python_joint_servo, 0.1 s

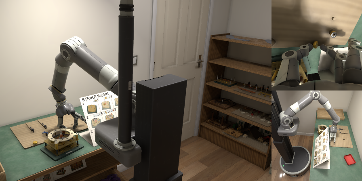R joints -28 53 -21 93 -4 51 83, 611 68 42, -8 -21 -97, 2 -98 21, 23, tips 0 -25 176, 30 107 171, 0 21 177, -30 104 172. Torso joints 849. Base. Camera -746 699 842, 71 -61 -35, -65 -76 3
arm.servo_j([-0.486, 0.931, -0.370, 1.627, -0.070, 0.884, 1.443])
arm.gripper.move(0.023)
arm.move_thumb(0.000, -0.025, 0.176)
arm.move_index(0.030, 0.107, 0.171)
arm.move_middle(0.000, 0.021, 0.177)
arm.move_ring(-0.030, 0.104, 0.172)
torso.move(0.849)
base.move(0.000, 0.000, 0.000)

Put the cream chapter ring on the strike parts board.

arm.gripper.move(0.033)
arm.move_thumb(0.000, -0.030, 0.175)
arm.move_index(0.030, 0.123, 0.159)
arm.move_middle(0.000, 0.027, 0.177)
arm.move_ring(-0.030, 0.120, 0.161)
